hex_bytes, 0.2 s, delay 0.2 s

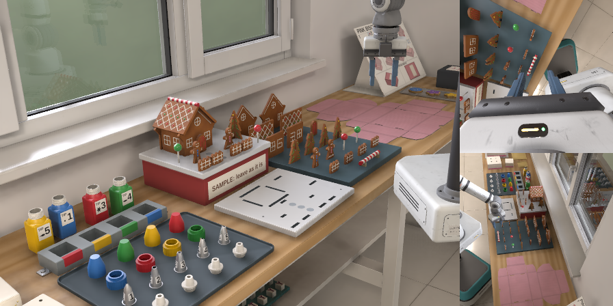R 411 398 1526, 0 100 1, 98 0 -21, 46. Base. Camera 639, -1 36 93, 100 4 0

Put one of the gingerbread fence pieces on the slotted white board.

66D6EF99081381997AC75800800800
